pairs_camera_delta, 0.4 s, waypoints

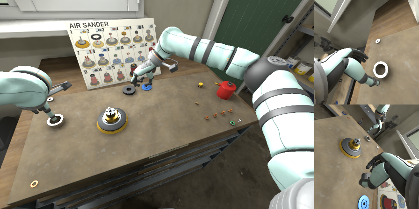R -61 -75 543, -8 66 74, -98 8 -18, 9, tips 14 25 91, 15 55 92, 5 37 62. L -388 34 454, -8 67 74, 91 36 -22, 66, tips 13 0 104, 20 -79 105, 6 -78 105. Base. Head -21 36. Camera 477, 8 -67 -74

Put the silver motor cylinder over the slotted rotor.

R: position x=+0 y=+0 z=+0 grip=-1 thumb thumb_x=+0 thumb_y=+0 thumb_z=+0 index index_x=-1 index_y=+0 index_z=+0 middle middle_x=+0 middle_y=-1 middle_z=+0 | L: position x=+1 y=+23 z=+43 grip=-1 thumb thumb_x=+0 thumb_y=-1 thumb_z=+0 index index_x=+0 index_y=+0 index_z=+0 middle middle_x=+0 middle_y=+0 middle_z=+0 | base forward=+0 left=+0 turn_left=+0.0
